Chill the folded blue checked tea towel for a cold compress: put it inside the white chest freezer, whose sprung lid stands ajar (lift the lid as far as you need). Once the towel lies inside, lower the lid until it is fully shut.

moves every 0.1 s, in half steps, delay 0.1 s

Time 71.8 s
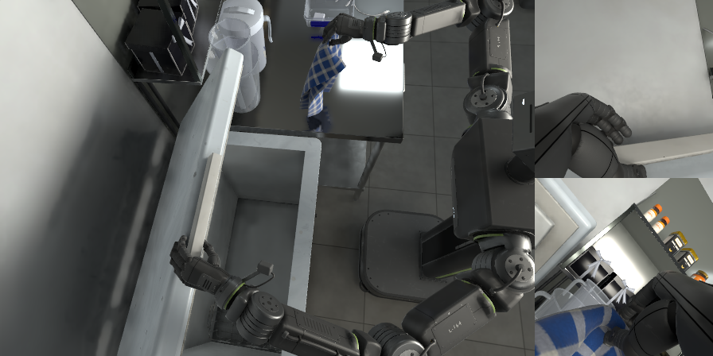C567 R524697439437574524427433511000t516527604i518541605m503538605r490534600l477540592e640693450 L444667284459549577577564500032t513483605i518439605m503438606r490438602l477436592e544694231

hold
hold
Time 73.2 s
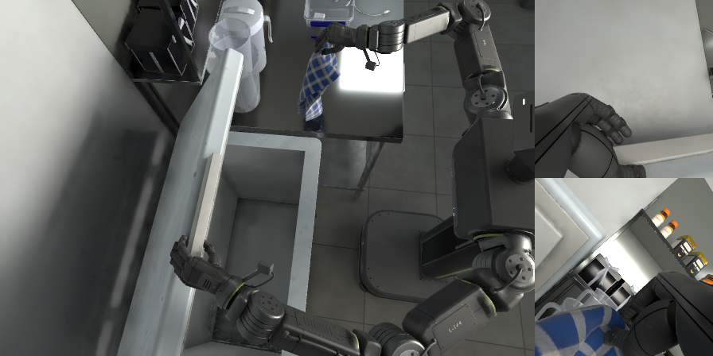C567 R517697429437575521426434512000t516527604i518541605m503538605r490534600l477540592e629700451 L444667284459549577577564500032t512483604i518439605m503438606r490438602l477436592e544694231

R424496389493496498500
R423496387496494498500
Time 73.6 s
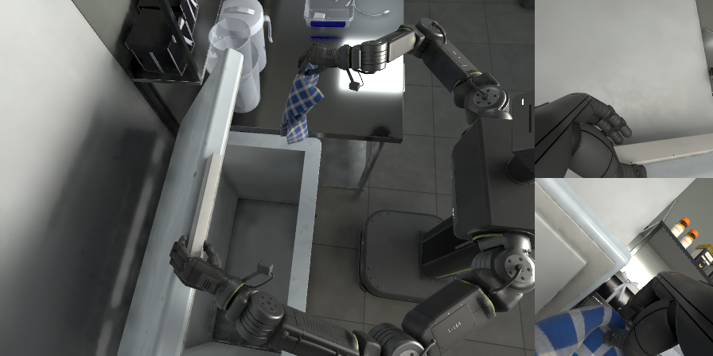C567 R504697410438577517424436512000t516527604i518541605m503538605r490534600l477540592e602712447 L444668284459549577577564500032t513483605i518439605m503438606r490438602l477436592e544694231

R422510390493496495500e393472449
R421520394494496492500e406460448 Lt500499499
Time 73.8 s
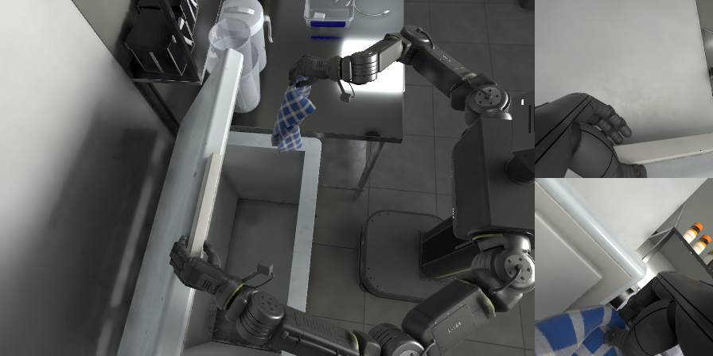C567 R497697401439578514423437512000t516527604i518541605m503538605r490534600l477540592e591712442 L444668284459549577577564500032t513483605i518439605m503438606r490438602l477436592e544694231

R421534401494496490500e415452446
R422550409494496487500e424450444 Le495502507
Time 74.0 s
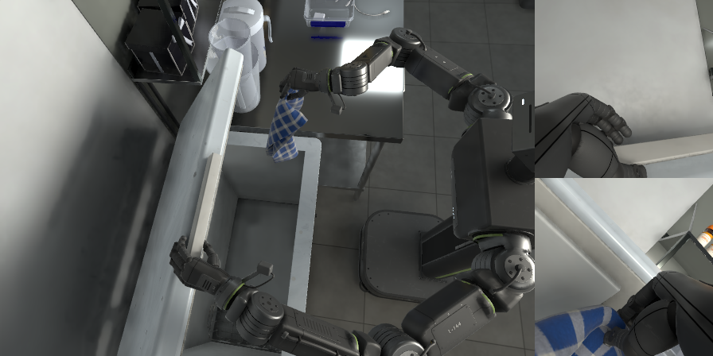C567 R490699392441580512421439512000t516527604i518541605m503538605r490534600l477540592e583709438 L444667284459549577577564500032t513483605i518439605m503438606r490438602l477436592e544693230

R426566419493498482500e431458443
R429580426493498480500e437466441 Le495500507
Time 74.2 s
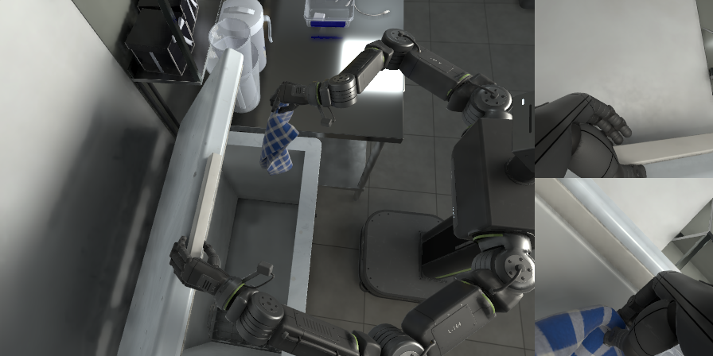C567 R482705382445583510418444513000t516527604i518541605m503538604r490534600l477540592e573703431 L444668284459549577577564500032t513483604i518439605m503438606r490438602l477436592e544694230

R434594438493498477500e441484440
R440604448494500474500
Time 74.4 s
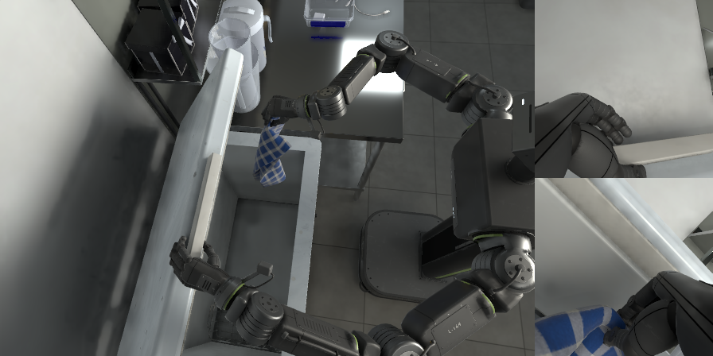C567 R476713376451587509414450513000t516527604i518541605m503538604r490533600l477540592e568701425 L444668284459549577577564500032t513483604i518439605m503438606r490438602l477436592e544694230

R447612459492500472500
R453620464494500471500
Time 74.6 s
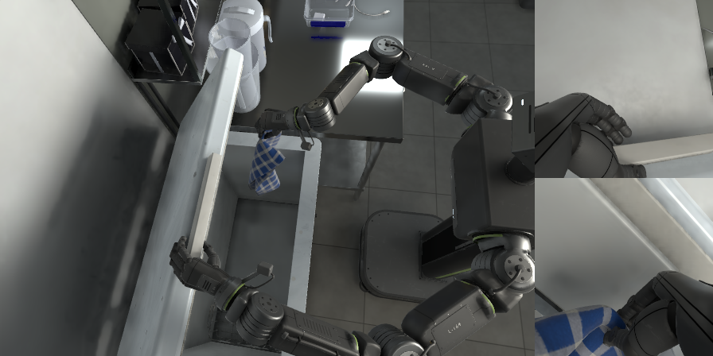C567 R471722372458590507411457514000t516527604i518540605m503538604r490533600l477540592e564702420 L444668284459549577577564500032t513483604i518439605m503438606r490438602l477436592e544693230

R464626467494500471500
R474630472494500471500
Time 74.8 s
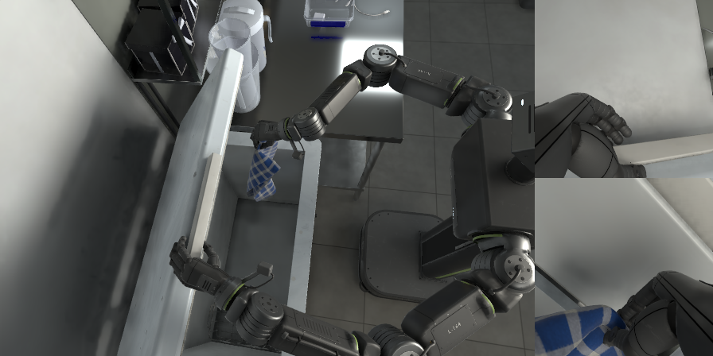C567 R468729369464593506408463514000t516527604i518540605m503538604r490533600l477540592e562704418 L444668284459549577577564500032t513483604i518439605m503438606r490438602l477436592e544693230

R486632478494500471500
R496634480494500471500
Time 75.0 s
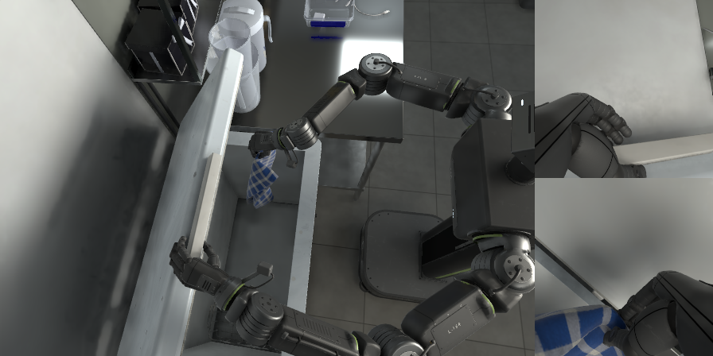C567 R466740367472596505405471515000t516527604i518540605m503538604r490533600l477540592e559707413 L444668284459549577577564500032t513483604i518439605m503438606r490438602l477436592e545693230

R508632485494500471500
R517632489494500474500
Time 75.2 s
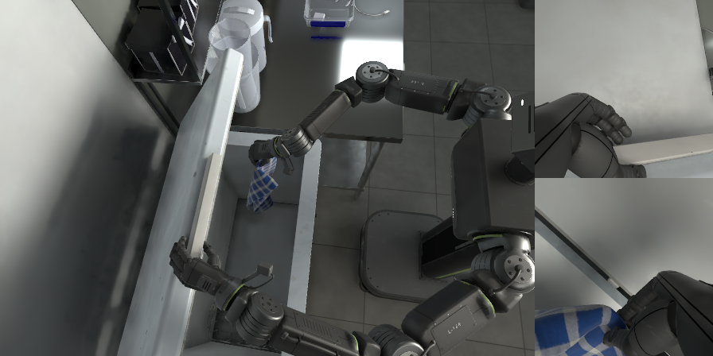C567 R466752365480598504403480515000t516527604i518540605m503537604r490533600l477540592e558711409 L444668284459549577577564500032t513483604i518439605m503438606r490438602l477436592e545693230

R526630494495500473500 Lt500499500
R532630494494500474500
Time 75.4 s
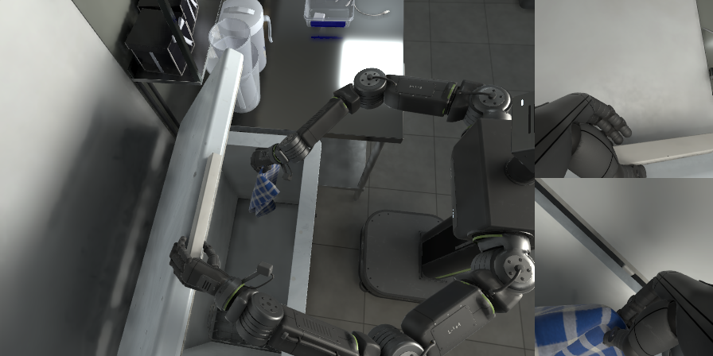C567 R468763364488599502402488515000t516526604i518540605m503537604r490533600l477540592e557715406 L444668284459549577577564500032t513483604i518439605m503438606r490438602l477436592e545693230

R537628497495500473500
R539628496495500475500
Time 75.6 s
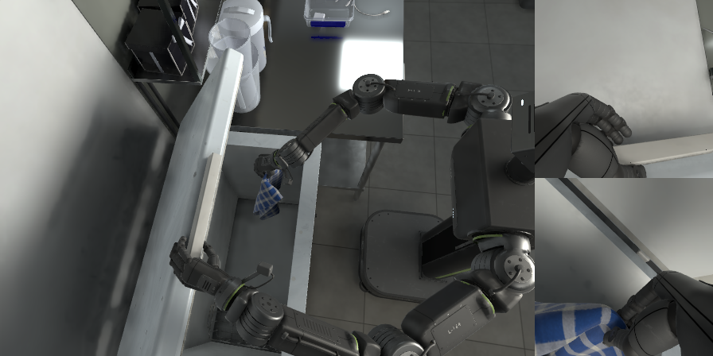C567 R470774363496600501401496515000t516526604i518540605m503537604r490533600l477540592e557719404 L444668284459549577577564500032t513483604i518439605m503438606r490438602l477436592e545693230

R539628496496500474500
R539626496495500475500
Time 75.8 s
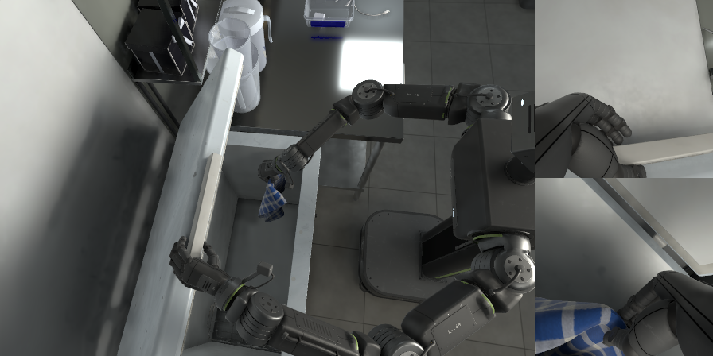C567 R474788363505600499401505515000t516526604i518540605m503537604r490533600l477540592e558725401 L444668284459549577577564500032t513483604i518439605m503438606r490438602l477436592e545693230

R534614497496500477500 Lt501499501
R530596498497502481500i495469478
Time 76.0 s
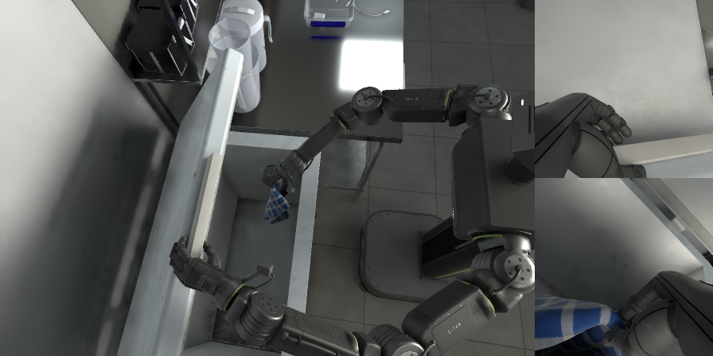C567 R477798362512599498402513515000t516526604i518540605m503537604r490533600l477540592e558730397 L444668284459549577577564500032t513483604i518439605m503438606r490438602l477436592e545693230

R524574498498502486500
R520554499498500488500 Lt500498500
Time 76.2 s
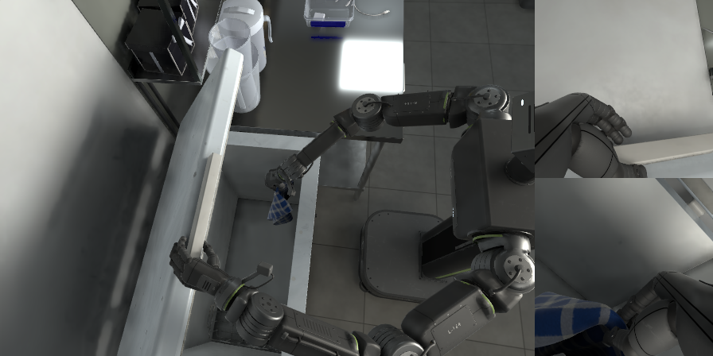C567 R480806362517598497403517515000t517526604i518540605m503537604r490533600l477540592e558733394 L444668284459549577577564500032t513483605i518439605m503438606r490438602l477436592e545693230

R513532500
hold
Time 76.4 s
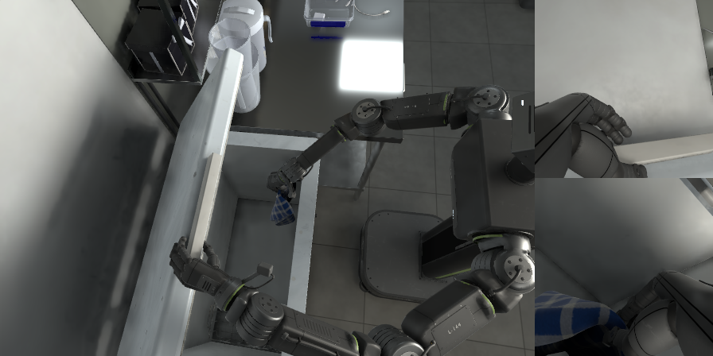C567 R480809362519598497403520515000t517526604i518540605m503537604r490533600l477540592e558733393 L444668283459549577577564500032t513483605i518439605m503438606r490438602l477436592e545693230

Lt500498499
hold
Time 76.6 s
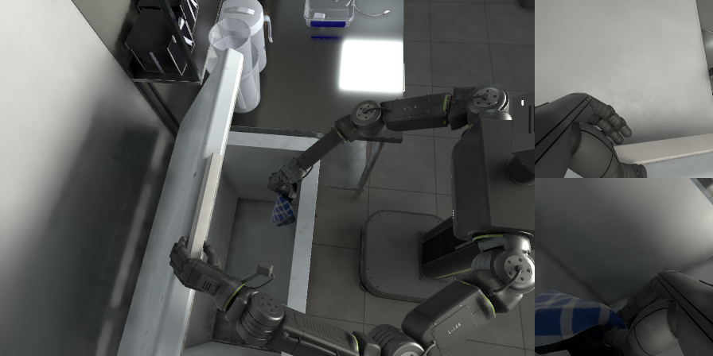C567 R481810362520598497403520515000t517526604i518540605m503537604r490533600l477540592e559734392 L444668284459549577577564500032t513483605i518439605m503438606r490438602l477436592e545693230

hold
hold
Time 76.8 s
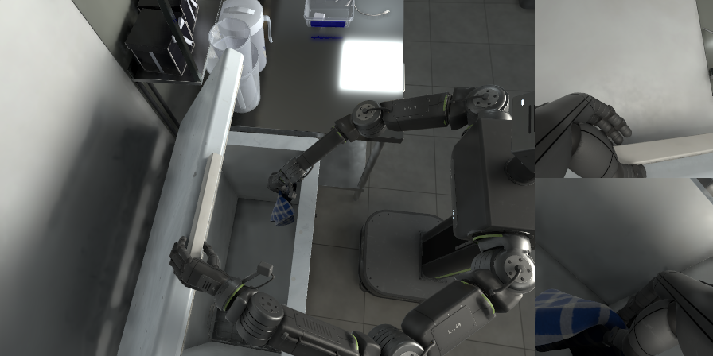C567 R481810362520598497403520515000t517526604i518540605m503537604r490533600l477540592e559734392 L444668284459549577577564500031t513483605i518439605m503438606r490438602l477436592e544694230

hold
hold
